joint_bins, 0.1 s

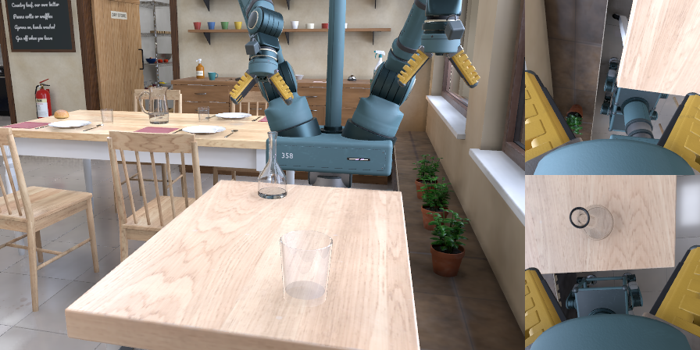R joints -14 12 1 123 -43 34 42, 497 -125 1089, 38 3 -92, 7 -100 -1, 87. L joints -3 30 -2 75 -20 75 6, 610 250 1144, 0 0 -100, 0 -100 0, 87. Torso joints 114. Camera 1618 147 1223, -94 -23 -26, -23 97 0

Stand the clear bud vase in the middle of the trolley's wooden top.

116 133 117 134 91 114 165 254 128 128 128 128 128 128 128 254 128
